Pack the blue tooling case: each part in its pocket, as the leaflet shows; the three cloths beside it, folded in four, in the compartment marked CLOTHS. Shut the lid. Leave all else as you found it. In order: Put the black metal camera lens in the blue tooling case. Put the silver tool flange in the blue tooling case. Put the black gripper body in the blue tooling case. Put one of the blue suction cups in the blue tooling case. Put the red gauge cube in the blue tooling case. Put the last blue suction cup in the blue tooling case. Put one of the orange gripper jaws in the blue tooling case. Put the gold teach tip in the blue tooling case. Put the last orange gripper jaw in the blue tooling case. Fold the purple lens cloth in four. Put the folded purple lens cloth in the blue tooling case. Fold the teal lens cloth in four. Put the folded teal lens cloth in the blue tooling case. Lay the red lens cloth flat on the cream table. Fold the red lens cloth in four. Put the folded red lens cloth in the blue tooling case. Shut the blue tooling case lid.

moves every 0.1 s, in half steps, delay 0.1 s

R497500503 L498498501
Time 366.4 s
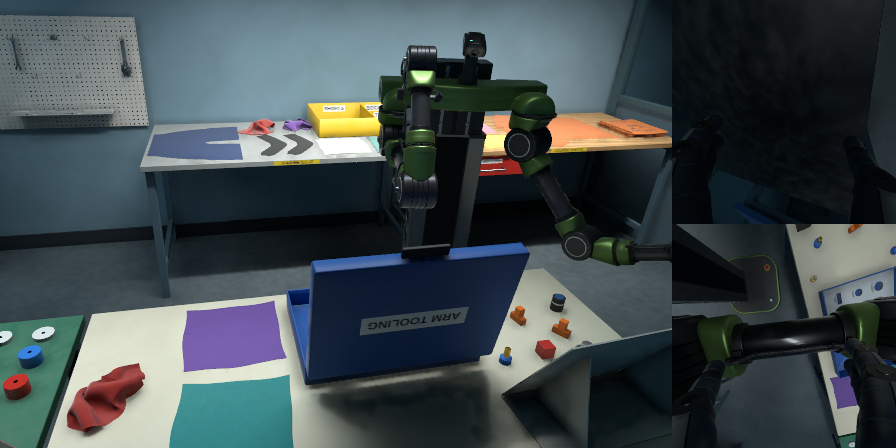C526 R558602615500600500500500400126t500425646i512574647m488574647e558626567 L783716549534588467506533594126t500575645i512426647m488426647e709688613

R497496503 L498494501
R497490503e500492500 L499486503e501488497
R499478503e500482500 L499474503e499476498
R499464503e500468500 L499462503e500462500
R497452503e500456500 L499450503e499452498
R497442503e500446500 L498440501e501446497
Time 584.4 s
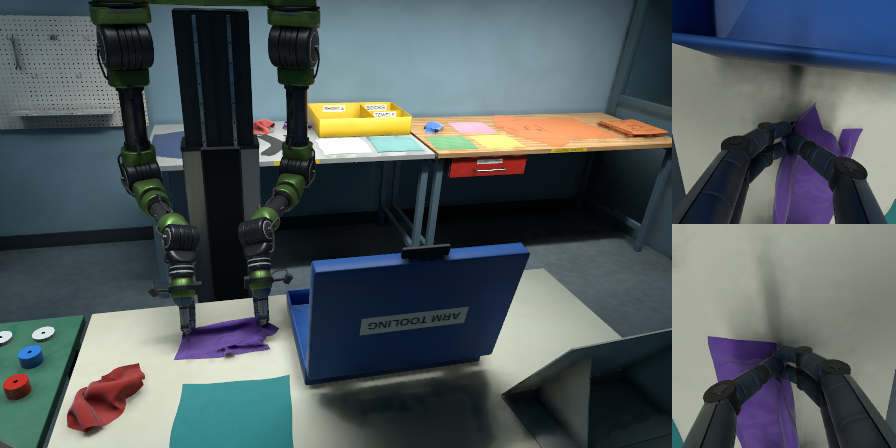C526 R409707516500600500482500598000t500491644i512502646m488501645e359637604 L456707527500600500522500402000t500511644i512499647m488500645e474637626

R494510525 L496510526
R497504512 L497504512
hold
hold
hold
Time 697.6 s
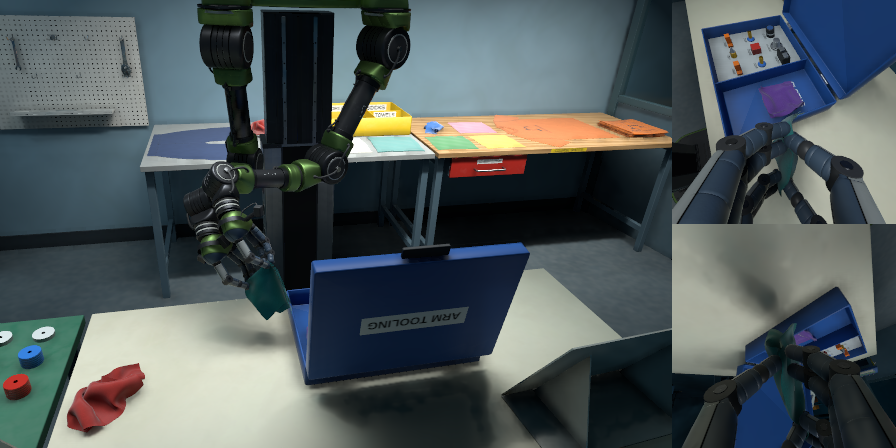C526 R448675522566573482537489592003t500490646i512509647m488510647e432634633 L461658519562577484475500403000t500509644i512498645m488497646e497622600

Rt500505500i500495500m500495500
Rt500506500i500494500m500494500
Rt500502499i500493499m500493499
Rt500508496i500493497m500493497
Rt500521489i500484492m500484492
Rt500531481i500476486m500476486
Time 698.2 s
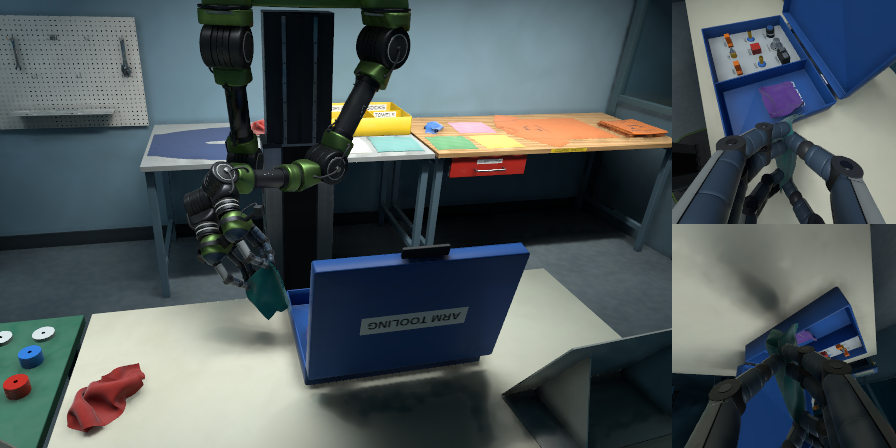C526 R448675522566573482537489592000t500491647i512506648m488507648e432634633 L461658519562577484475500403000t500509644i512498645m488497646e497622600

Rt500535477i500473484m500472484
hold
hold
Rt500534478
hold
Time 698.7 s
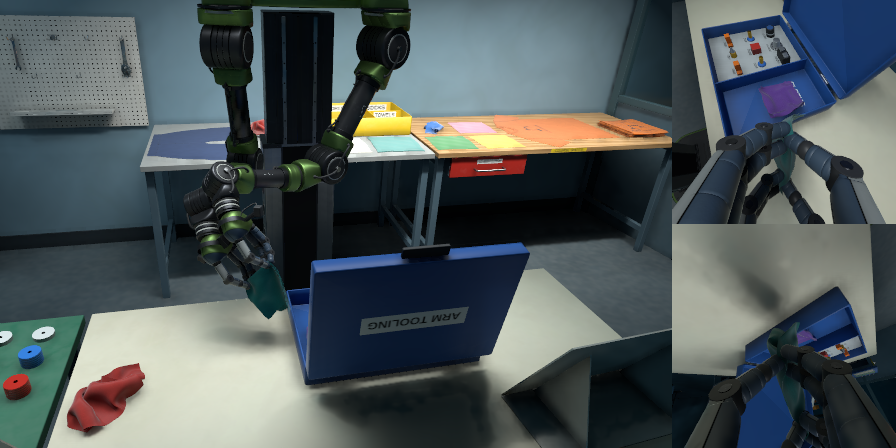C526 R448675522566573482537489592000t500492646i512505647m488507648e432634633 L461658519562577484475500403000t500509644i512498645m488497646e497622600

hold
hold
R503496503499498503500 L506498504500498504500
R506494504501496506500 L511498506501498508500
R510490509502494514500 L520498511501494517500
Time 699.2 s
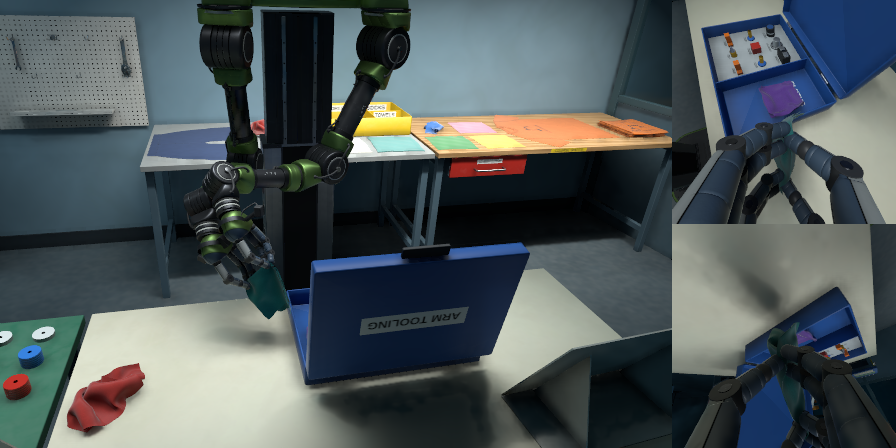C526 R448675522565574483537489592000t500492646i512505647m488507648e432634633 L461658519562577485476500403000t500509644i512498645m488497646e497622600

R516486511503492521500 L529498516502492525500
R522482514503488527500 L539500520504488533500
R526480515503486531500 L547500521506486537500
R527476516505486535500 L550500524507486541500
R527476516505484535500 L550500524505486541500
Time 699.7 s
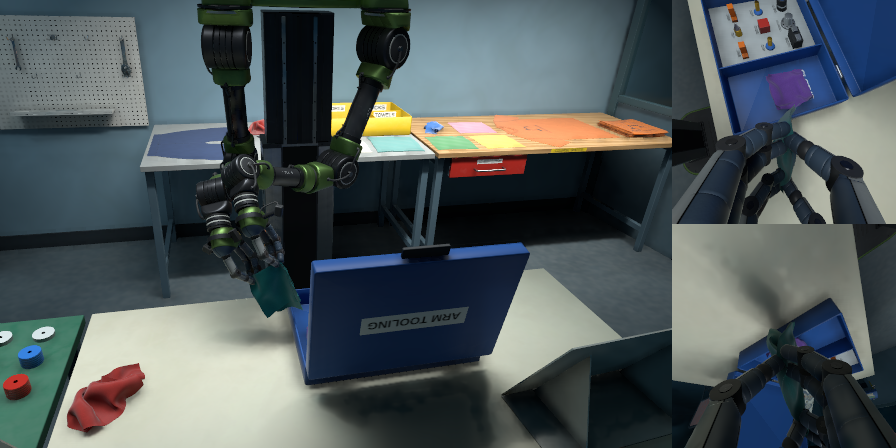C526 R451672524552584489531493595000t500492646i512505647m488507648e429634633 L468659522545589491483498401000t500509644i512498645m488497646e505627604

R530476517506484537500 L548502524505486540500
R532476518506482539500 L547502523506486537500
R538474520505482540500 L548502524505486535500
R543476522505480540500 L551502525505484535500
R550476524503480536500 L554502528503484531500
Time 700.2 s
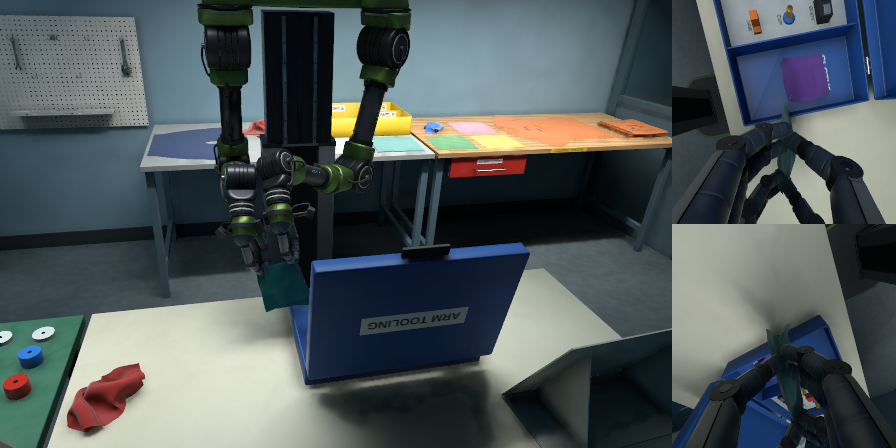C526 R457668528528596498521497598000t500492646i512505647m488507648e424635628 L477660527519598497493499400000t500508644i512498645m488498646e517632610

R554480524503480531500 L557504529501484528500
R559484524501482526500 L560504532502484523500
R561490523500482520500 L560504532500484520500
R561494523500484515500 L563504533498484516500
R560494521499484513500 L563506533498484514500
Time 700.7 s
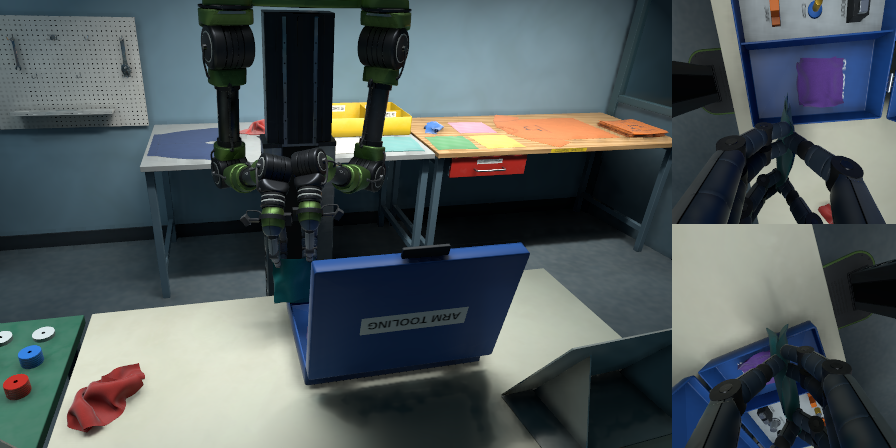C526 R470664533506600501506499600000t500492646i512505647m488506648e423637618 L490661534499600499507499400000t500508644i512498645m488498646e530636622

R559494520499484512500 L563506533499484513500
R559494520499484512500 L561506534499486513500
R559496520499484512500 L560508532499486513500
R557500520499484512500 L558512531499486513500
R548512520500486511500 L548520529499488512500
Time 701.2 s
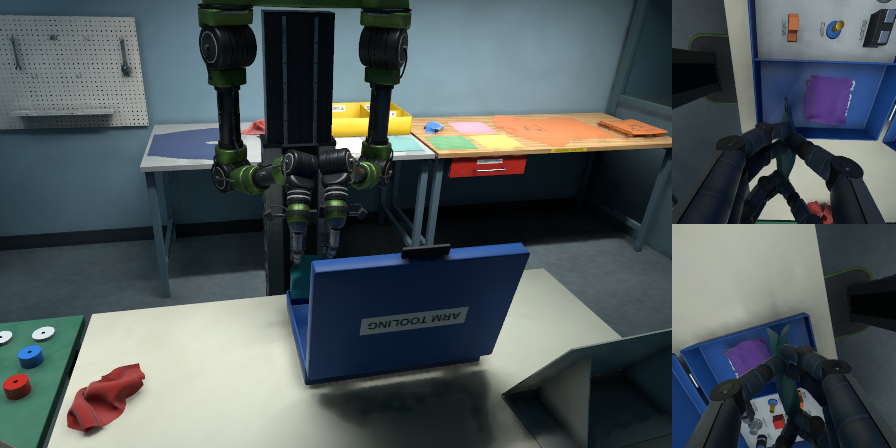C526 R481664536497600500496500600000t500493646i512505647m488506647e425637613 L502662540489599498516500401000t500508644i512498645m488498646e536637632

R537524519499490507500 L536530526499490507500
R520534515500494504500 L520538520
R508540512 L508542514
R500538511 L500540511
R497534508 L500536509
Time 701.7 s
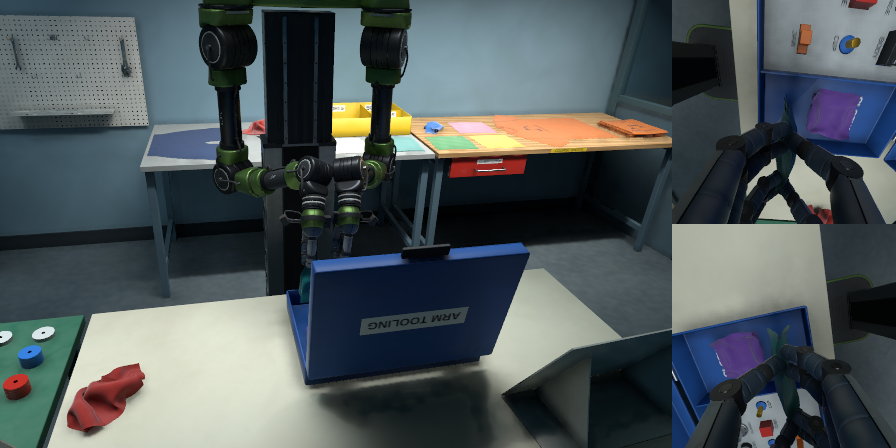C526 R487670539493600499490500599000t500493646i512505647m488506647e427637611 L507669544485599497522500402000t500508644i512498645m488498646e539637641

R498522505 L498522505
hold
hold
hold
R499498503
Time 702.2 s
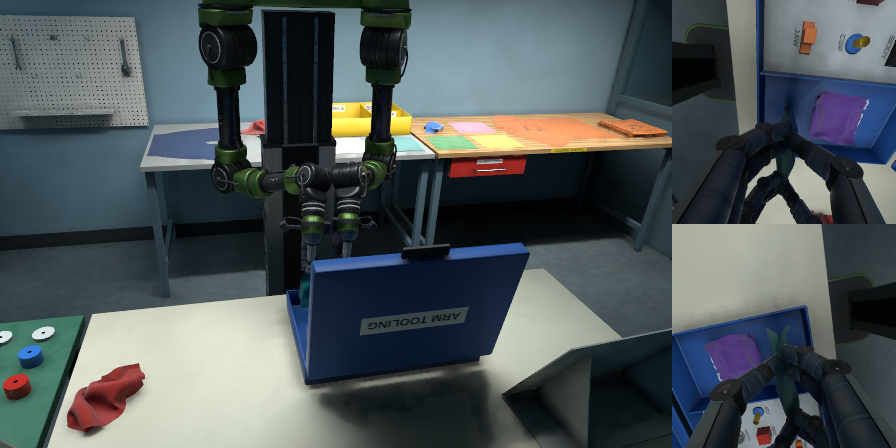C526 R487673540493600499490500599000t500493646i512505647m488506647e425637612 L507673544485599497522500402000t500508644i512498645m488498646e540637643

hold
hold
hold
R496500502
hold
hold
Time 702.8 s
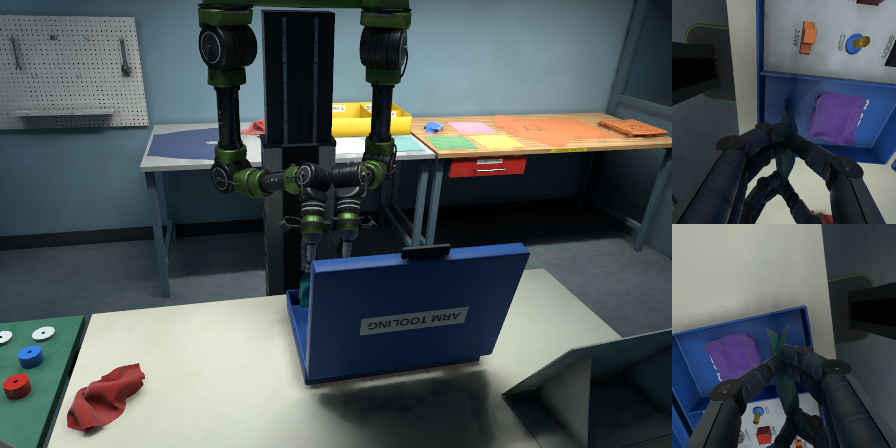C526 R487673540493600499490500599000t500493646i512505647m488506647e425637612 L507673544485599497522500402000t500508644i512498645m488498646e540637643

R499498503
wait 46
R498504510 L500504509
R495510518 L497510519
R493514527 L494516527
R492518530 L494518531
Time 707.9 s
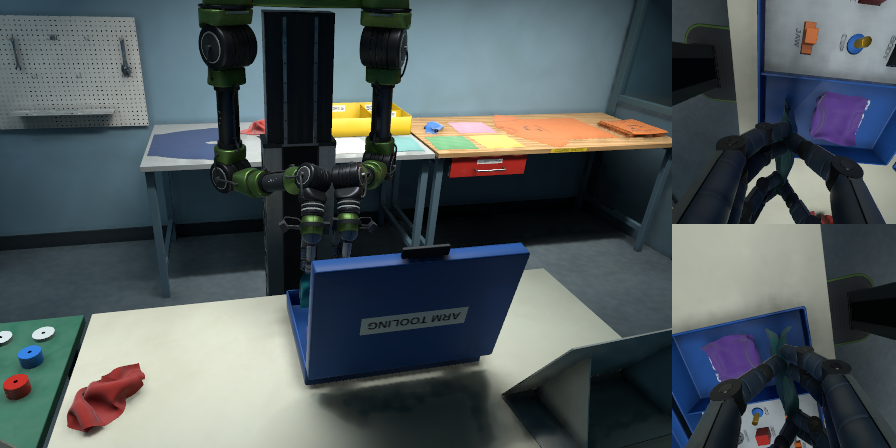C526 R486674541493600499490500599000t500493646i512505647m488506647e424637613 L507674545485599497522500402000t500508644i512498645m488498646e540637644

R493520527503500501500 L493522529501500502500
R495524522504500500500 L495524524505500502500
R496528511509500500500 L498528510508500503500
R499530498512500501500 L501528497512500503500
R503526481513500501500 L504526480512500503500
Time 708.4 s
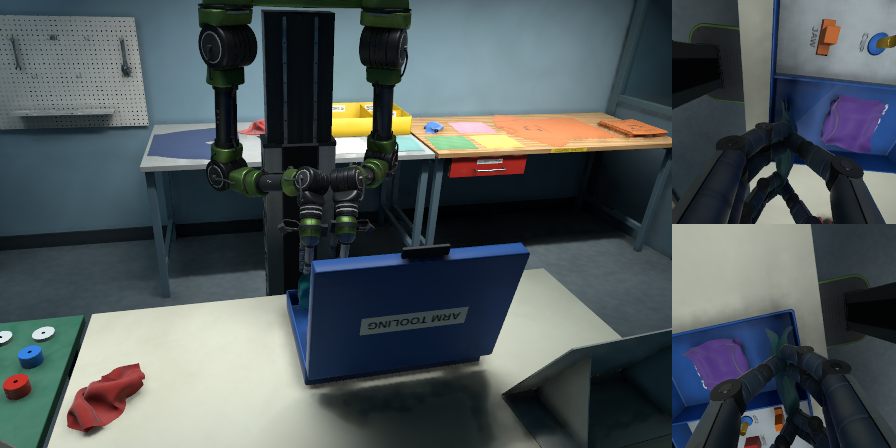C526 R485679546493600502490498599000t500493646i512505647m488506647e421637616 L506679550484599499522502402000t500508644i512498645m488498646e542636648

R507522471513500501500 L507522471514500502500
R508520464513500501500 L508520464512500503500
R509520461512500501500 L510520463512500503500
R507524462512500501500 L510524463510500502500
R508526464509500500500 L509528465510498502500
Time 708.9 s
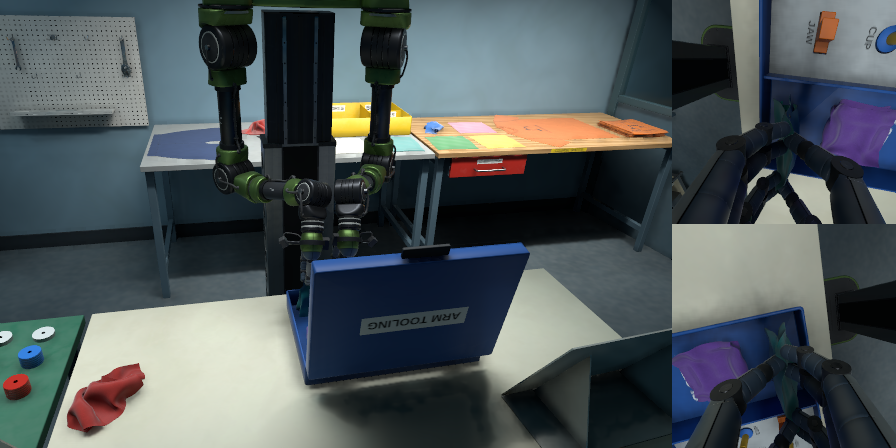C526 R486684540492599512490488599000t500493646i512505647m488506647e427637610 L507684545482598508521512403000t500508644i512498645m488498646e538637639

R507530466507502501500 L507530466509500500500
R507532466507500501500 L509532465507500501500
R505534467507500501500 L509532465507500501500
R507532466507500501500 L508534468507500501500
R507532466506500499500 L507532466507498501500
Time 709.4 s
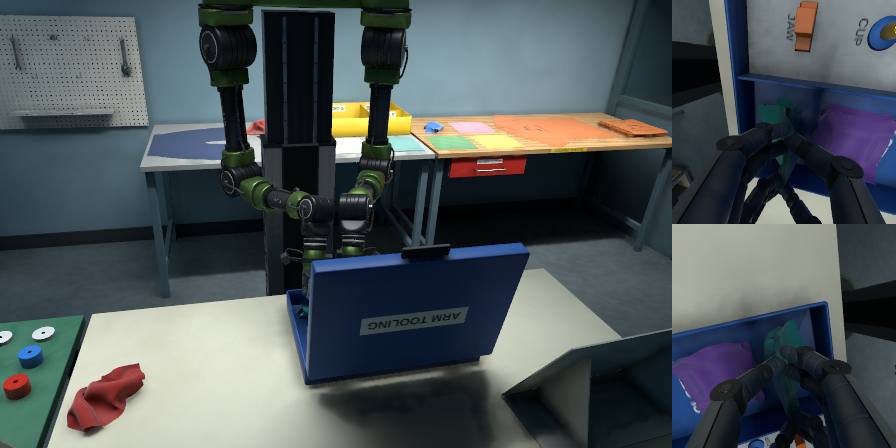C526 R488691532491598518490481598000t500493646i512505647m488506647e434637604 L509691537481597515521519404000t500508644i512498645m488498646e535637630

R507532466506500499500 L508534468507500501500
R507532466506500499500 L509534467507500501500
R508534468507500501500 L509532467505500502500
R508532468507500501500 L508530468505500502500
R507530466507500501500 L508530468505500502500
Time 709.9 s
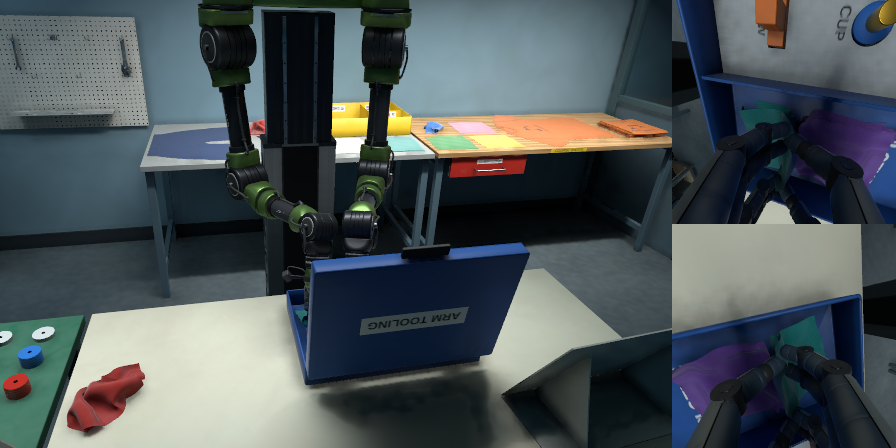C526 R490698525491597524490475596000t500493646i512505647m488506647e439636596 L511698530479596521521525405000t500508644i512498645m488498646e534636620

R506524469 L508526468507500501500
R504520470504500500500 L507522471
R506516473504500500500 L506516473504500500500
R504512479504500500500 L505512478504500500500
R502508486 L504506485
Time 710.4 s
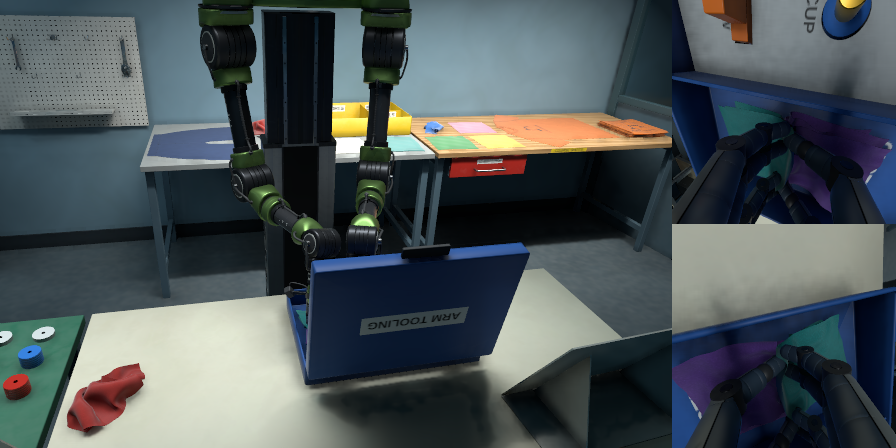C526 R491704518490595529490470595000t500493646i512505647m488506647e444633588 L512704523478594525521529407000t500508644i512498645m488498646e533635611

hold
hold
hold
hold
Rt500529481i500478487m500477487 L501500502t500475485i500516491m500520489
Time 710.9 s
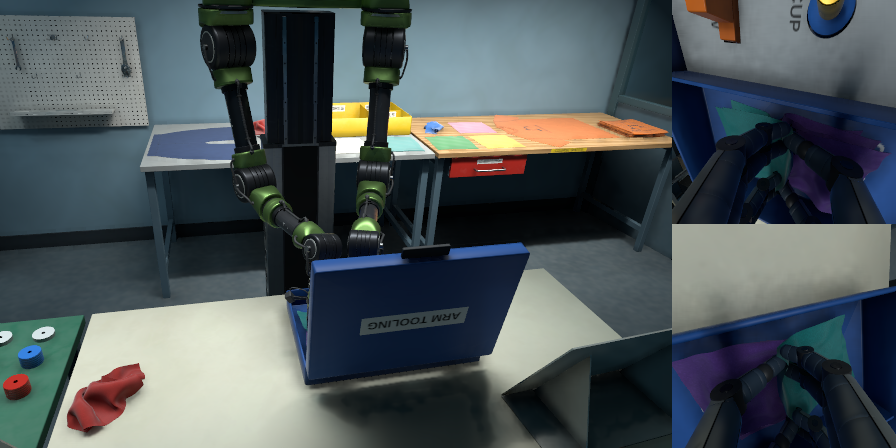C526 R492705516490595530490469595000t500493646i512505647m488506647e445633586 L513705521478594527521531407000t500508644i512498645m488498646e533634608

Rt500514491i500492494m500490494 Lt500488493i500504496m500506495
Rt500495498i500508499m500507499 Lt500505500i500489501m500490500
Rt500487500i500513500m500512500 Lt500511501i500484502m500484501
Rt500485500i500514500m500514500 Lt500513502i500484502m500484501
Rt500490501i500509501m500509500 Lt500508502i500491502m500490501
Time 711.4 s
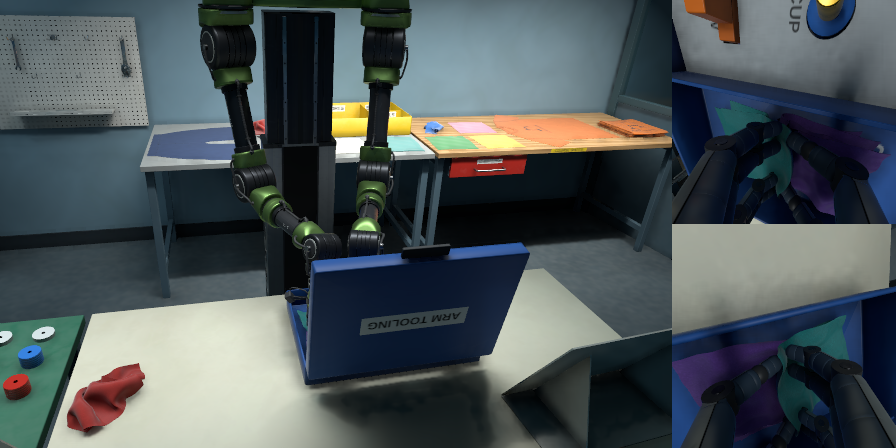C526 R491705516490595530490469595011t500486645i512513646m488513646e445633586 L513705521478594526521531407011t500515645i512487646m488487646e533634608

Rt500497500m500503500 Li500497500m500497500
Ri500501500
Rt500501500
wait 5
R500488500t500491500i500509500m500509500 L498488501t500508499i500492500m500492500
R499476498 L500478500498500501500t500509499i500491500m500491500
R500462496496500500500 L501464497496500500500
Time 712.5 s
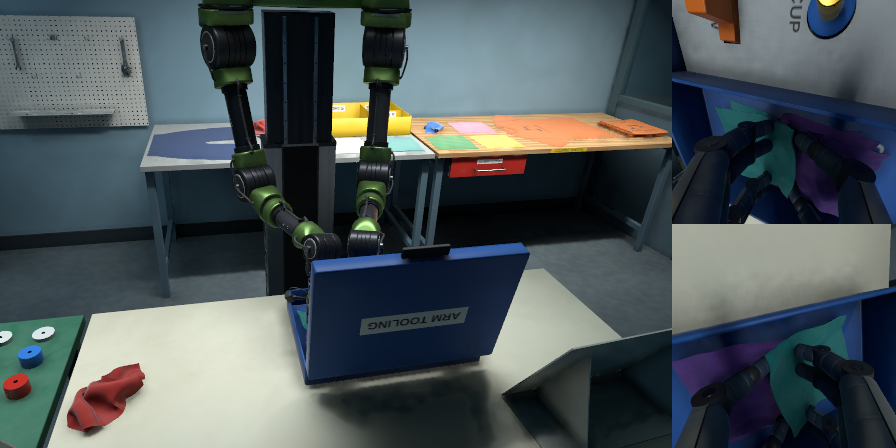C526 R491705516490595530490469595025t500478645i512521646m488520647e445633586 L513705521478594526521531407025t500522646i512480646m488480647e533634608

R498454496493500499500 L503454497493500499500t500503500
R495444498490498498500 L501444497491500495500
R489438496487496495500 L500438500488500492500
R483434497484494494500 L499432503485500487500
R477432497481492491500 L499430503482502484500
